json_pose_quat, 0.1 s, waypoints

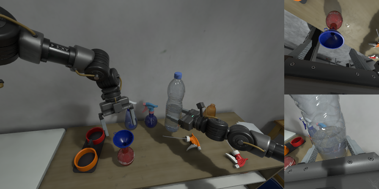R 632 -113 183, 65 73 -21, 75 -66 2, 75. L 470 131 228, -35 -24 -91, 57 -82 0, 110. Camera 130 8 629, 83 8 -56, 10 -100 0
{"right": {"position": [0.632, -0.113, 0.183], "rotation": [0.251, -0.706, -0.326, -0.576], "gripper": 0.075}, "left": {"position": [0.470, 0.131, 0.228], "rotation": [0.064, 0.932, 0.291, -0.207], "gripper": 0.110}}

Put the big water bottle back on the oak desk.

{"right": {"position": [0.677, -0.170, 0.173], "rotation": [0.125, -0.757, -0.164, -0.620], "gripper": 0.071}, "left": {"position": [0.469, 0.131, 0.227], "rotation": [0.061, 0.934, 0.286, -0.204]}}
